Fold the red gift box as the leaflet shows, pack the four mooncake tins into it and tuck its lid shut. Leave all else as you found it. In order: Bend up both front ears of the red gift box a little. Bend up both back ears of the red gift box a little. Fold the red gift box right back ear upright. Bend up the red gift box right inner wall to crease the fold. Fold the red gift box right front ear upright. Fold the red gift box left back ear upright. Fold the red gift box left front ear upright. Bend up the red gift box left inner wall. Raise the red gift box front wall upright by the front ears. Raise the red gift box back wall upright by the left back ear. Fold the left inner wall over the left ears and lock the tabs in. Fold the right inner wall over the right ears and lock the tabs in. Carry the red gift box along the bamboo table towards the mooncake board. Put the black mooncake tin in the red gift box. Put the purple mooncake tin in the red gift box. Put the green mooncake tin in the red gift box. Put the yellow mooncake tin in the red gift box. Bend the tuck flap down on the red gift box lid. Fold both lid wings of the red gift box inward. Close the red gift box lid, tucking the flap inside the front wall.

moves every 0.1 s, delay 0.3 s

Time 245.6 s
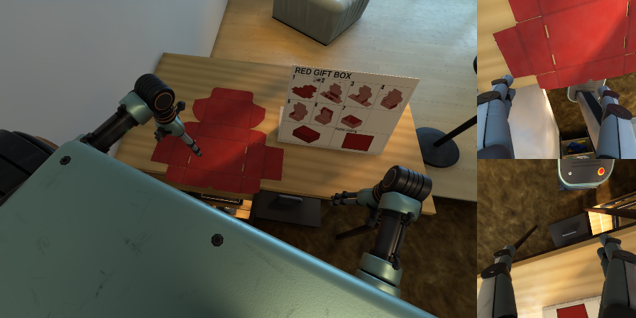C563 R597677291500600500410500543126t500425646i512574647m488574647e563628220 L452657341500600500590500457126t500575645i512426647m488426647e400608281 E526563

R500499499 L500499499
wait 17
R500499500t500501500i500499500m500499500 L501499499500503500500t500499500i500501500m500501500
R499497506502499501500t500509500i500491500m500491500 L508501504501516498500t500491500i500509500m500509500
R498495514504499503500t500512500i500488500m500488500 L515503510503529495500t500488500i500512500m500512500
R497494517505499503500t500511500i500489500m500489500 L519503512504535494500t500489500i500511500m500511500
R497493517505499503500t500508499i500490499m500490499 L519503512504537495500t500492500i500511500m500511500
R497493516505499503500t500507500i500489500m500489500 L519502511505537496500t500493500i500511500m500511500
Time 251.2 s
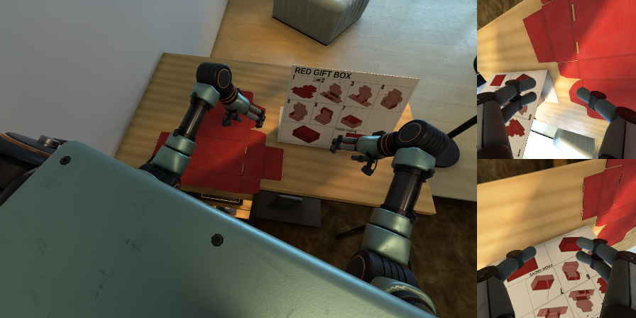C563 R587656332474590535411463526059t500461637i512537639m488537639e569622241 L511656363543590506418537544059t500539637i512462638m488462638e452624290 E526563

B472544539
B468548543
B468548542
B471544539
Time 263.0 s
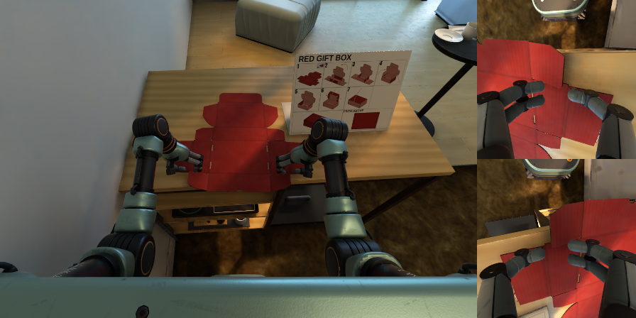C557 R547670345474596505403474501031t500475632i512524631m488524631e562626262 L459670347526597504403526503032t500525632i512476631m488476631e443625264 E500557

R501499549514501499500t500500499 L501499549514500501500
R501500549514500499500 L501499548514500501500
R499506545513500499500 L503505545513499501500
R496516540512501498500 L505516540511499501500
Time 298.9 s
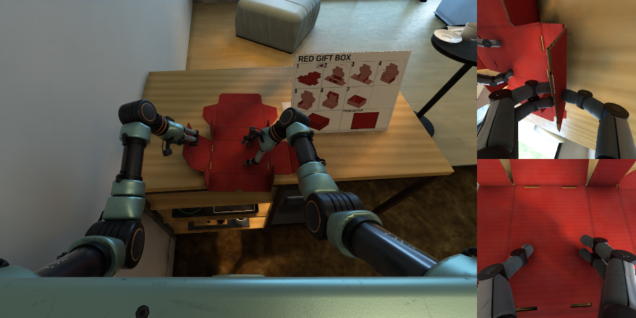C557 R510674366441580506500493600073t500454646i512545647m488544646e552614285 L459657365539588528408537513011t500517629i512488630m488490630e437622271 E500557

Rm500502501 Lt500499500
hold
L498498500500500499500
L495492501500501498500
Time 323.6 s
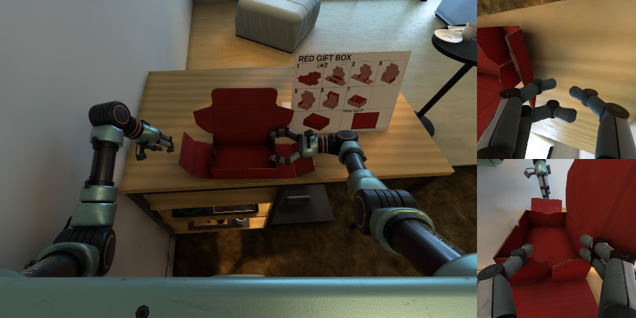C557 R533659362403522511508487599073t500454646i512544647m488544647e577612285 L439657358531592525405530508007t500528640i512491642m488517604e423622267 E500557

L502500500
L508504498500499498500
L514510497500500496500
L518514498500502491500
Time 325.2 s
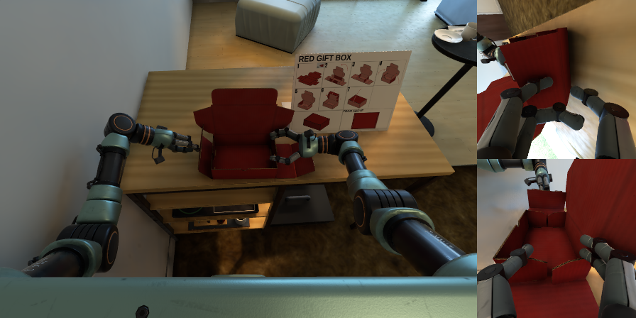C557 R534659362403522511508487599072t500455645i512544647m488544646e577612285 L465655358579559517438576519009t500530641i512487646m488521598e425621269 E500557

L518506497502503506500i500496502
L513509497502503511500t500497497i500500501
Rm500498501 L508510499503502514500i500504500
L506511499502502515500i500509497
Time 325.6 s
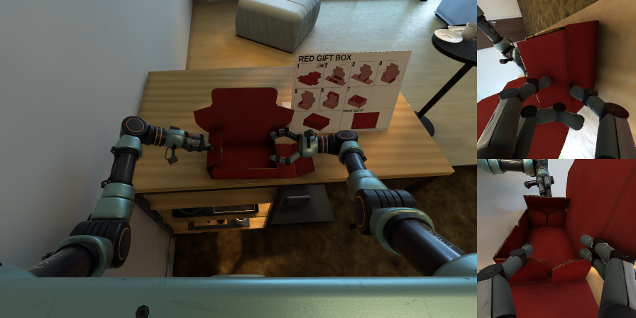C557 R533659362403522511508487599073t500455645i512544647m488545646e577612285 L476654359586549515448583523011t500530641i512483647m488521598e431621271 E500557

L506512499502503514500i500514495
Rt500498500 L505512500502504512500i500515494
L504513500501504510500i500513495
Rm500497500 L502513500500505505500i500510496
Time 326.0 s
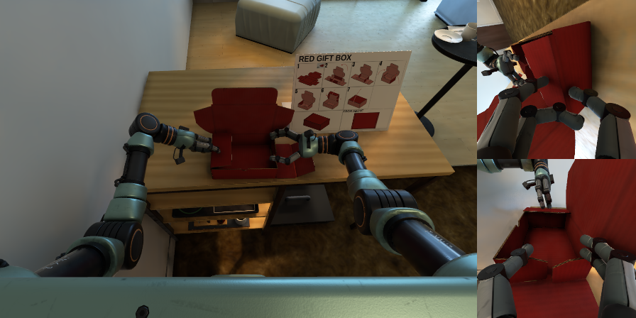C557 R534659362403523511508487599073t500455646i512544647m488545647e577612285 L480658358575564514435570528009t500527638i512480649m488521598e438622271 E500557

L501512499499505500500
L501510499
Rm500497500 L502507499499501499500
hold
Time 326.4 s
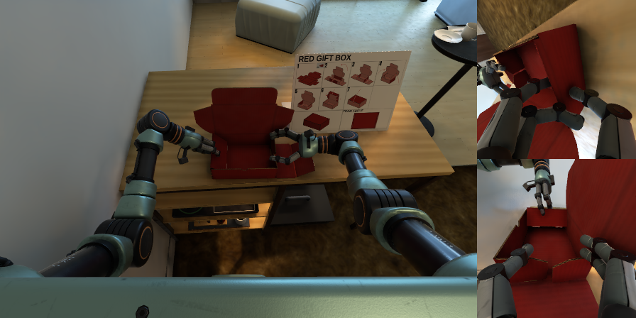C557 R533659362403522511508487599073t500455646i512544647m488545647e577611286 L480662358566574511427560533007t500528638i512487646m488521598e442622273 E500557

hold
Li500510498
Li500520490
hold
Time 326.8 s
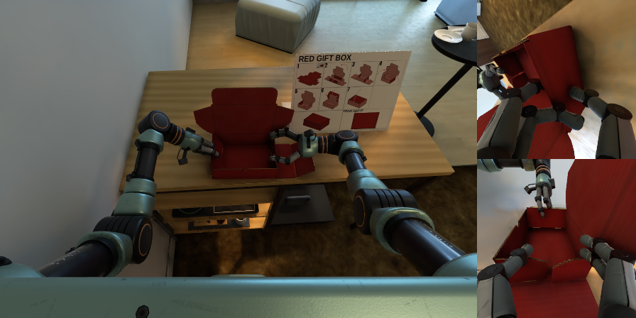C557 R534659362403522511508487599073t500454646i512544647m488545647e577611285 L480664358567573510429561534007t500528638i512487645m488521598e442621273 E500557

Rt500499499 Li500518490
hold
L501504499i500516491
hold
Rm500497500
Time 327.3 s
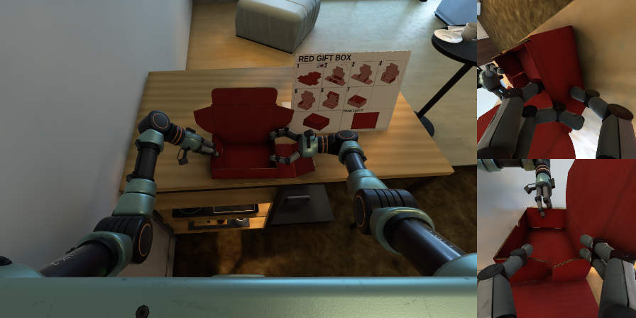C557 R533659362403522511508487599073t500454646i512544647m488545647e577611285 L480664358567573510428561534007t500529638i512490645m488521598e442621273 E500557

hold
Rt500499501
hold
hold
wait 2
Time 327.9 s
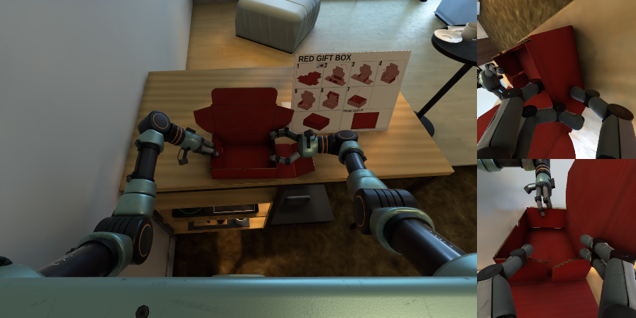C557 R533659362403522511508487599073t500455645i512544647m488545647e577611285 L480664358567573510428561534007t500529638i512490645m488521598e442621273 E500557

L503504499499501503500
L505505499499500508500
L506506499499500512500
L506507499499500514500
L505508500499499514500i500514493m500498506
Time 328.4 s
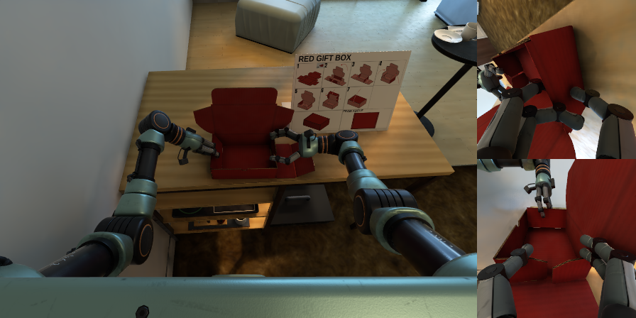C557 R534659362403522511508487599073t500455646i512544647m488545647e577611285 L481664358565575510427559534007t500529638i512490644m488522597e443621273 E500557

Rt500498500 L504508500499499513500t500496500i500513494m500496511
L504508500499500511500m500493516
L504507500499500508500t500497499i501510495m500492517
Rm500497500 L503507500499500505500
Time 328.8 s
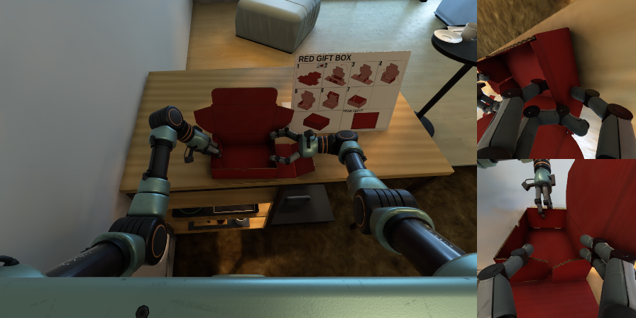C557 R534659362403523511508487599073t500455646i512544647m488545647e577611286 L482665358549586511416544532004t500529639i512493642m488524591e451621273 E500557

hold
Li500508495m500496506
Lt500499499i500509494m500495508
Lm500494510
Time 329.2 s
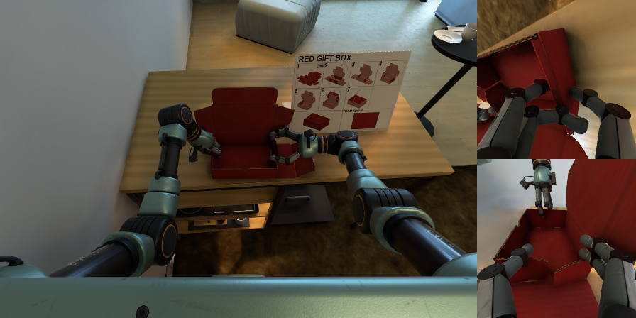C557 R534659362403523511508487599072t500455646i512544647m488544646e577611286 L482666359539592512411533531000t500527638i512498640m488524594e456620273 E500557

L503508499t500498499m500492515
Rm500499501 L504510499498501502500t500498499m500491517
Rt500498499 L503514499498501501500
Rt500497499 L503518499498501499500
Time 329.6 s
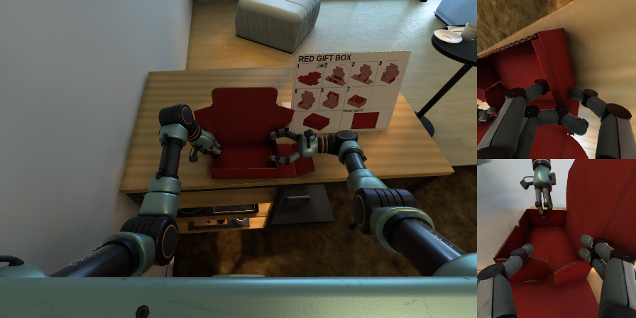C557 R534659362403523511508487599072t500455646i512544647m488543646e577611286 L482666359538592512411533531000t500527638i512499640m488523593e456620273 E500557

Rm500499500 L502521498498501498500
L502524498498501498500m500499508
L501525498497501498500m500499510
Rt500496500 L501526498m500499509
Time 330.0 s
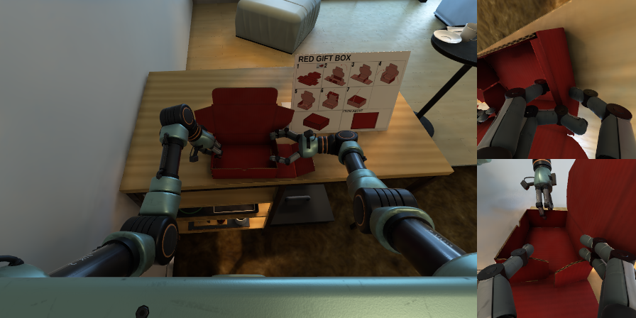C557 R534660362403523511508487599072t500456645i512544647m488544647e577611287 L482666360538592512411533532000t500527637i512498640m488523593e456620274 E500557

hold
Lm500497512
Lm500497512
Rt500496501m500498500
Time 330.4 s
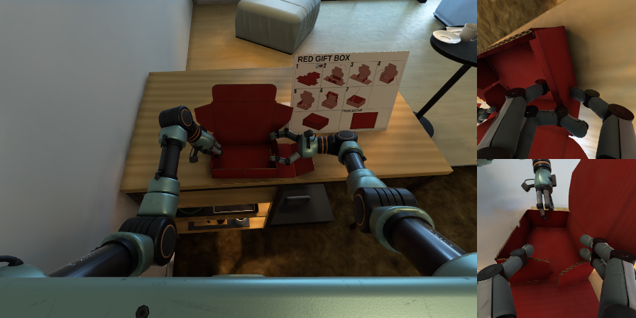C557 R533659363403523511508488599072t500455645i512544647m488545647e577611288 L482667361540591514412534532001t500529637i512500638m488522590e455621275 E500557

Rm500498499 Lt500510501i500490506m500500509
Lt500519503i500482506m500500510
Lt500532504i500478508m500499510
L498523498t500520505i500481504m500497512
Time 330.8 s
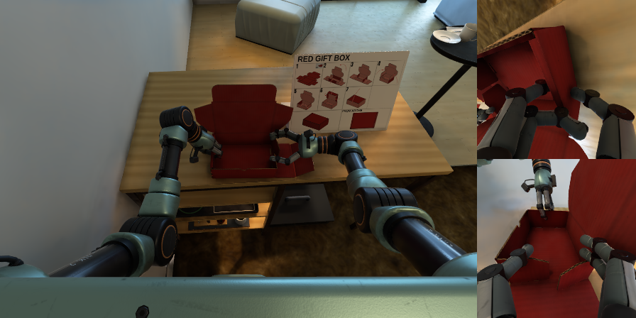C557 R533659363403523511508488599072t500455645i512544647m488545647e577611288 L482667361539591514411533532001t500529637i512500638m488521588e455621275 E500557

Lt500503504i500482502m500495515
Lt500492502i500489500m500494516
Lt500491501i500494500m500493517
Rm500500501 Lt500493500i500499500m500493517
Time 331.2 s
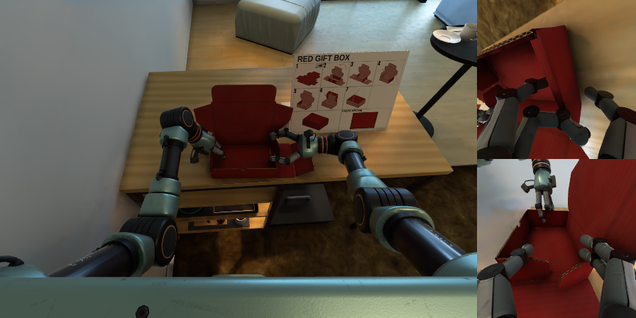C557 R533659363403523511508488599072t500454646i512544647m488544646e576611288 L482668360539591514412533533037t500555642i512480646m488521584e455621274 E500557

Rt500496499 Lt500495499m500494515
Lm500496514
Rm500501500 Lt500497499m500499511
Rt500497500m500501500 Lt500498499m500501508
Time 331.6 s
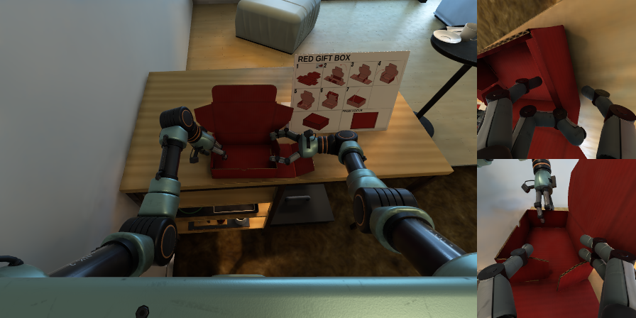C557 R533659362403523511508488599072t500454646i512544647m488543646e577611287 L482668360540591514412533533036t500547644i512470646m488517584e455620274 E500557

Lt500498499m500503506
Lt500499499m500505504
Rm500501500 Lm500505504
Rm500502500
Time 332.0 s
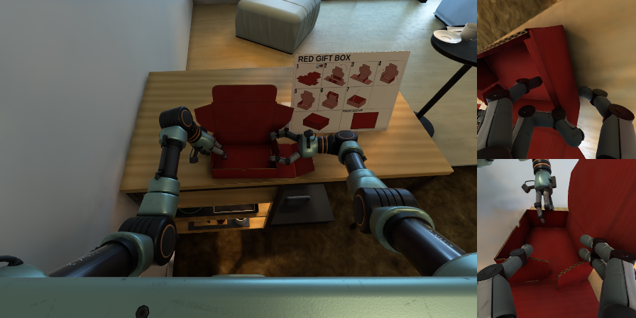C557 R533659362403523511508488599073t500454645i512544647m488543647e577611287 L482668360540591514412534533033t500543642i512470646m488515582e455620274 E500557

Rt500497500 Lm500502508
L495518498m500500512
L495510498m500497515
L495503498m500496516
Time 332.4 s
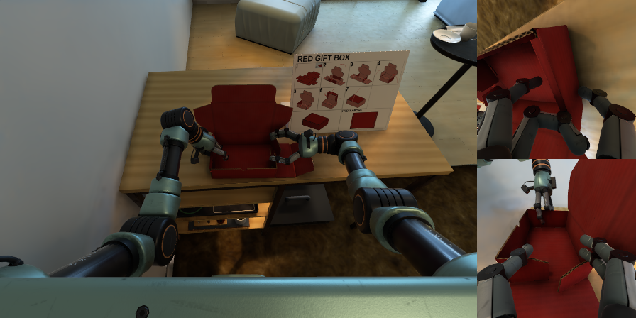C557 R533659362403522511508488599073t500454645i512544647m488544647e576611287 L483668360540591513412534533030t500542642i512470646m488518577e455620274 E500557

L497498498m500496516
L500495498m500496515
Lm500497512
Rt500499500 L502503498m500502507
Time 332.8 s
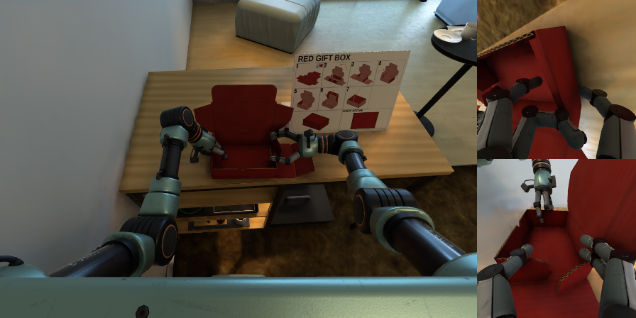C557 R533659362403523511508488599073t500454645i512544647m488544647e577611286 L482667359539591512412534532031t500542642i512470646m488516583e455620273 E500557

L500510499t500501500m500506502
Rt500499500 L499515499m500509499
L497519499m500510498
L495522500m500509498
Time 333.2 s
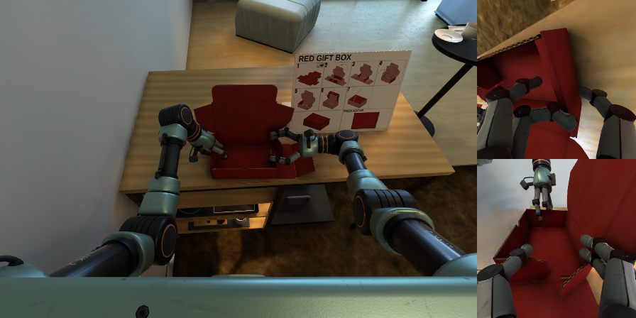C557 R533659362403523511508488599074t500453645i512544647m488544646e577612285 L482666358541591510412536532032t500542641i512470646m488514597e455620273 E500557

Lt500498499m500509498
Rm500498500 L492520499t500495498m500509498
hold
L490519499m500507500
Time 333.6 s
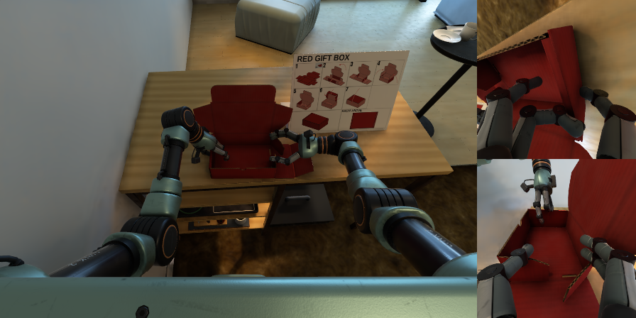C557 R533660362403522511508488599073t500455645i512544647m488547647e576611287 L483668360540591513412534533032t500544641i512470646m488520590e455620274 E500557

Rm500498501 Lm500505504
Rm500498501 Lm500502507
hold
Rt500500501m500497500
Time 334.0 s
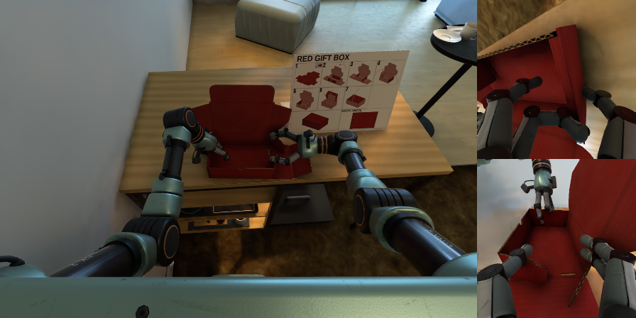C557 R533660362403522511508488599075t500453645i512544647m488546647e576611287 L483668360538592513411532533033t500546640i512470646m488522586e456620274 E500557

hold
Rt500501500
hold
hold
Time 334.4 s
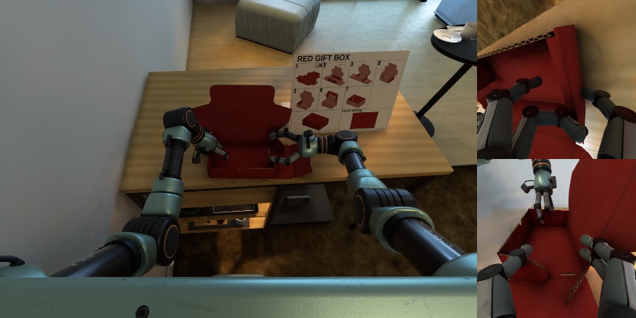C557 R533660362403523511508488599074t500453645i512544647m488545647e576611287 L483668360538592513411532533032t500545640i512470646m488520587e456620274 E500557

R498500501t500501500m500499499 L493505498
R500493500500499498500 L493492498
R507484500505496495500 L496481498m500501509
R513476498510493492500m500501500 L499471498m500499510
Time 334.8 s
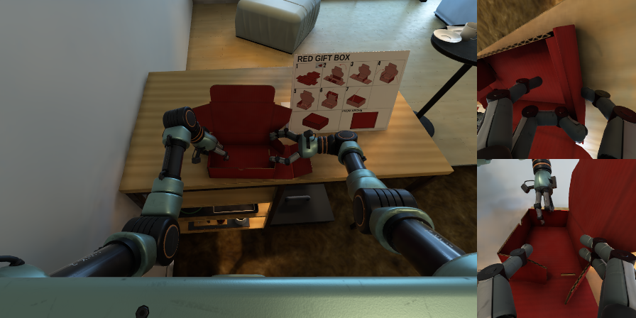C557 R533660362403522511508488599073t500454646i512544647m488544647e576611287 L483668360538592513411532533032t500544640i512470646m488520587e456620274 E500557

R511482495507495494500 L502465497m500499506
Rm500501500 L503466497t500499499m500499501
Rm500501500 L502478499t500498499m500500497
hold
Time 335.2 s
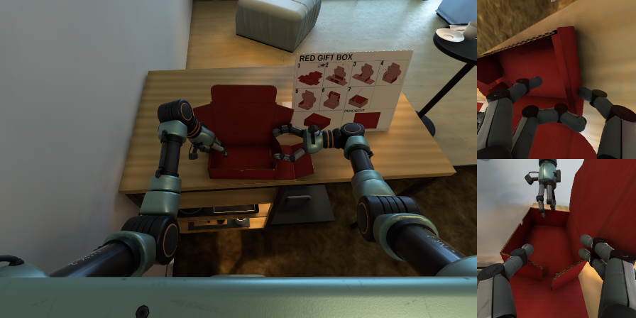C558 R537654360405529507501480598072t500454646i512544647m488543646e580613280 L483661357540591510412535532026t500540639i512470646m488522597e457620272 E500557

hold
hold
R499499498501500500500 L499499498
hold
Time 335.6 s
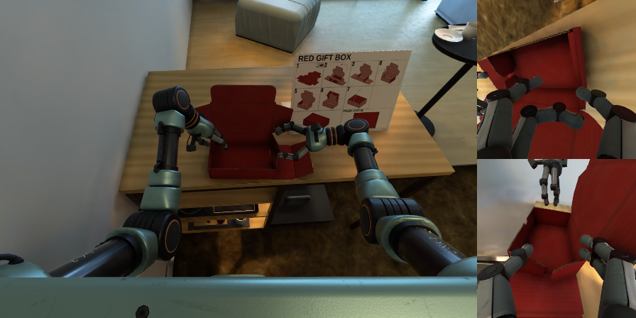C557 R538652360405530506500479598073t500454646i512544647m488544646e580614281 L483651357540591510412535532025t500538639i512470646m488522598e457618274 E500557

R504498499504497497500t500506493i500492489m500491489 L500500499500499500500t500498495i500492491m500474526
R511496499511491491500t500510488i500488484m500488484 L500500500499498499500t500503503i500485501m500444547
R516494499517488486500t500512485i500489486m500489486 L500500499499498499500t500508508m500444543
R517494498519487485500t500510489i500490492m500490492 Lm500456525
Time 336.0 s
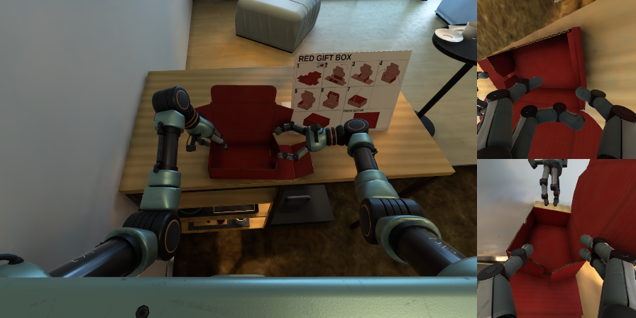C557 R538652360405530507500478598073t500454646i512544647m488544646e580614280 L483651357541591510412536532025t500538638i512470646m488522598e457619274 E500557

R517495497519486485500t500507494i500490497m500490498 L501498499496493499500i500497501m500474507
R517494498519486485500i500490499m500494499 L504496500490483497500
R517495498518487485500t500503500i500495500m500495500 L506496501486475496500
R516497498518487485500t500505500i500497500m500497500 L506496501485471496500t500500499
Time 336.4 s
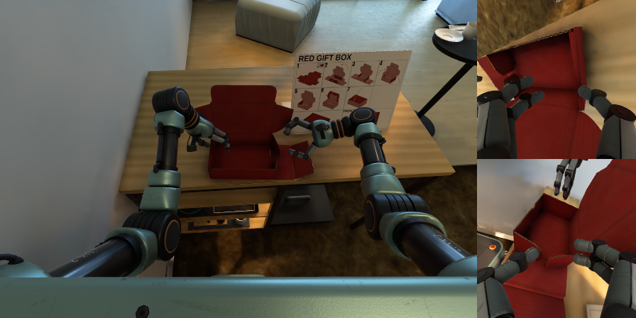C557 R544651360411546500479459589046t500467632i512531632m488530631e582612282 L483652357541591510412537529065t500544644i512456647m488469645e457619274 E500557

R516500497518487485500t500504500i500500499m500500499 L506496500484470496500
R516502497518487485500t500507498i500497499m500497499 L507496500483470495500
R516506497518486485500t500502500i500499500m500499500 L508497500483470495500
R516510497519486485500t500503499i500497499m500497499 L508498501484470495500
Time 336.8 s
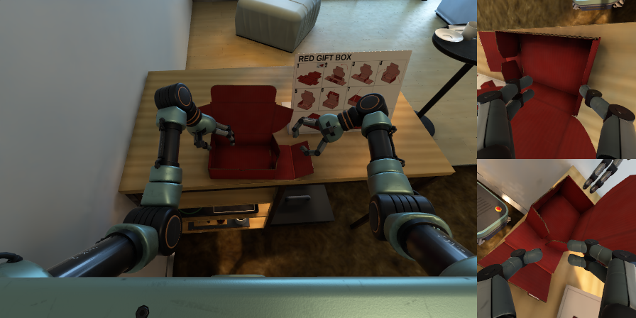C557 R552650359424565499452444568033t500473629i512522631m488523631e584612281 L486650358543590508410543491072t500545646i512455646m488456647e458617276 E500557

R516512497518487486500t500508497i500492497m500492497 L508500501484471494500
R516514497518487486500t500501500i500498500m500499500 L510502500483470493500
R516515497519487485500t500499502i500502502m500502502 L512506500482470492500
R516515497519487485500i500505502 L514509500482471491500
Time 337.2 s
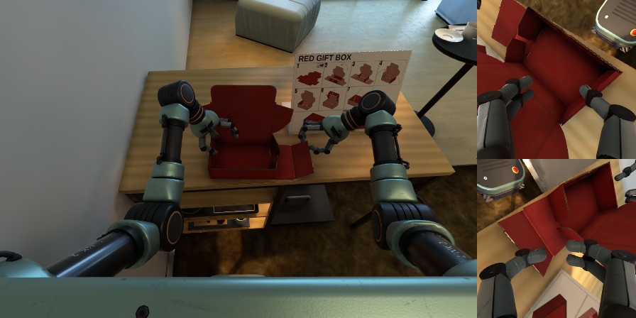C557 R560653359441580506427443538026t500477629i512521630m488521630e586614276 L490649358546588505429540442073t500546645i512455646m488456647e458616278 E500557

R511518497517488489500t500498501 L514513500482472491500
R502524497516488494500m500501500 L515520500481472490500
R494525498512490499500 L512532500485478493500
R487518499505494505500 L505544500493489500500
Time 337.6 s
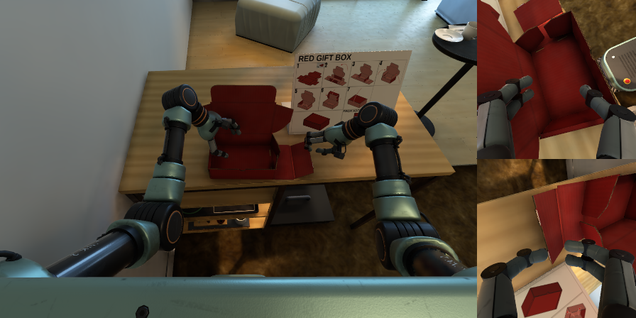C557 R568660358457588520411455507024t500479629i512519630m488520630e587619268 L495652359555584504467526409073t500546645i512455646m488456647e458616278 E500557

R485513499501497508500 L501543500498496503500
R485509500500498508500 L500528500500499503500
R489506499500498505500 L499515499501500503500
L500509498
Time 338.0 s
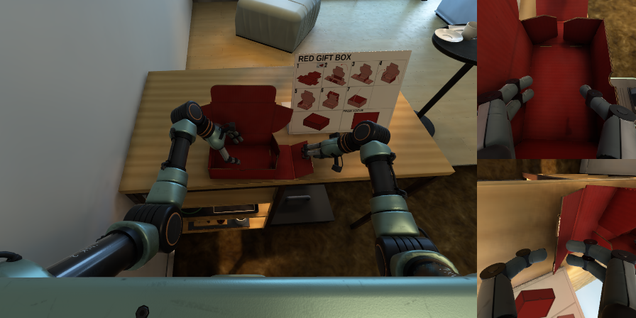C557 R566670358455585528411457487026t500478629i512521630m488521631e586622262 L501666360560580505499507400073t500546645i512455646m488456647e458616278 E500557

L499509497m500498500
L499511497499500501500
hold
L499511498
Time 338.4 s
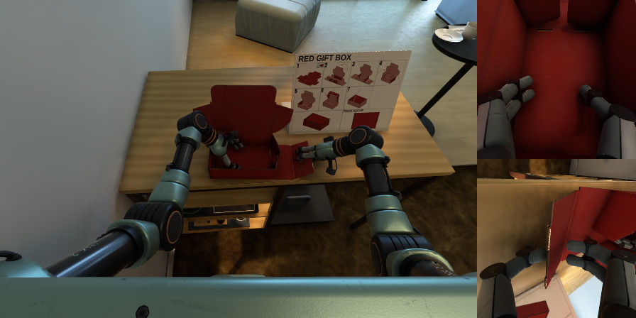C557 R562673358448581527415450484026t500478629i512521630m488521631e585622264 L501674361557582506500508400072t500545645i512455646m488457646e458616279 E500557

Lt500501501m500498501
hold
hold
Lm500496502
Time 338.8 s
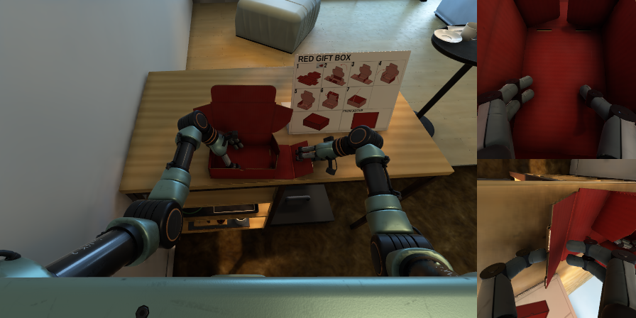C557 R562673359448581527415450484026t500478629i512521630m488521631e585622265 L501674361557582506500507400072t500546645i512455646m488457646e458615280 E500557

R499500501 Lt500500501
R498500502
Lm500495501
hold
Lm500494501
hold
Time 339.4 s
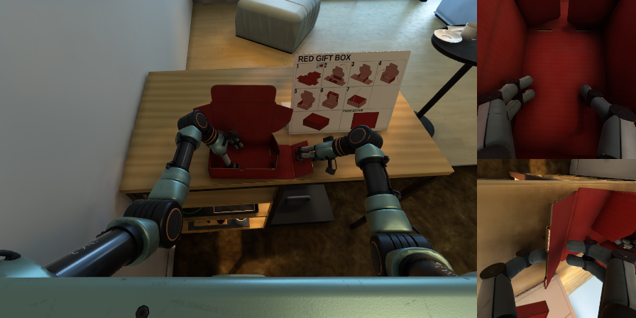C557 R562673359448581527415450485026t500478629i512521630m488521631e584622265 L501674362557582506500507400072t500546645i512455646m488457646e458615281 E500557

Rt500505500i500496500m500496500
Ri500495500m500495500 Lm500493501
Rt500505500m500495500
Rt500503500i500495500m500495500 Lm500492501
Rt500502500i500495500m500495500
Rt500502500i500495500m500495500 Lt500500501
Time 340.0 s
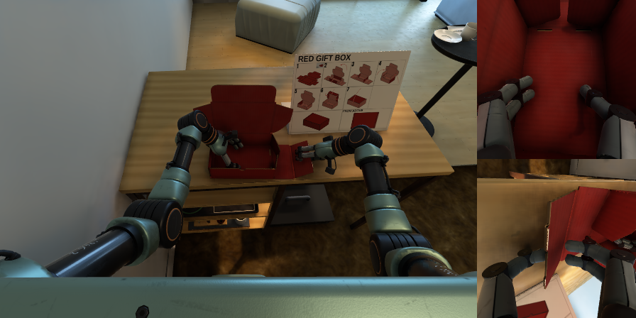C557 R562673360448581527415450485020t500481629i512519631m488519631e584622265 L501674362557582506500507400072t500546646i512455646m488457646e458615281 E500557

Rt500503500i500495500m500495500 Lm500491501
Rt500504500i500495500m500495500
Rt500504500i500495500m500495500
Rt500499500i500500499m500495500 Lm500491501
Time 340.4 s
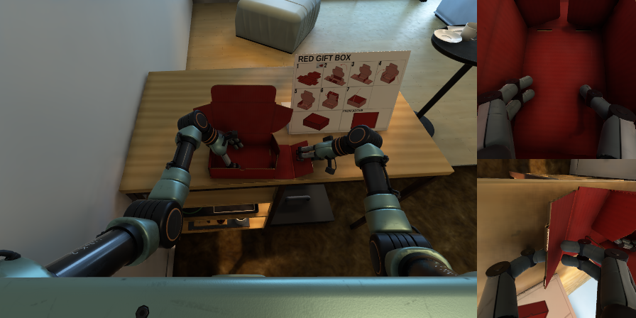C557 R562673360448581527415450484012t500484629i512513631m488513631e584622265 L501674362557582506500507400072t500546646i512455646m488457647e458615281 E500557

Rt500500499i500499499m500500499
R500501501t500502498i500497498m500500499
Rt500505497i500495498m500499498 Lt500501500m500490500
Rt500506497m500497499
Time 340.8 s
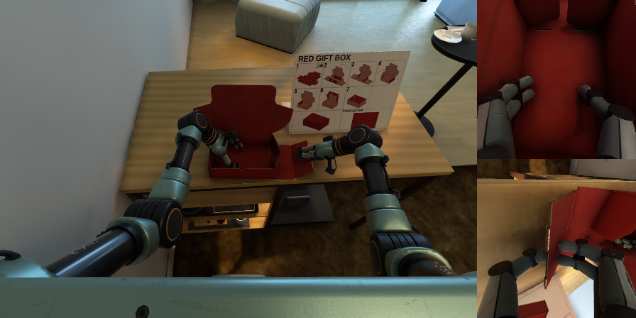C557 R562673360448581527415450485006t500486630i512511632m488507631e584622265 L501674362557582506500507400072t500545646i512455646m488457647e458615281 E500557

R498499501
R492494500500501496500i500494497
R484489499500502492500i500493497 Lm500489500
R478489499500503490500m500498499 L499512497m500489501
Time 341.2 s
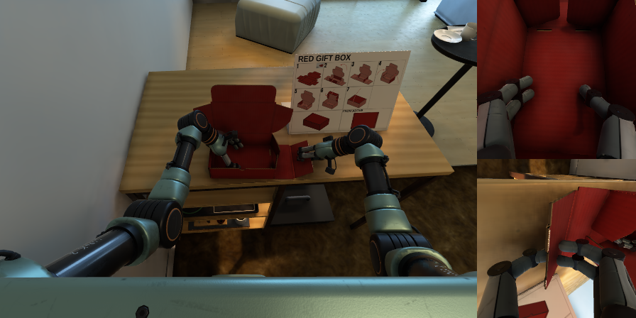C557 R562673360448581527415450485005t500487629i512511631m488506629e584622265 L501674362557582506500507400072t500545646i512455646m488457647e458615281 E500557

R476493499500503490500t500503499i500496499
R477497500500503491500m500497498
R478499500499503492500i500498499
R484494500i500498499m500494496
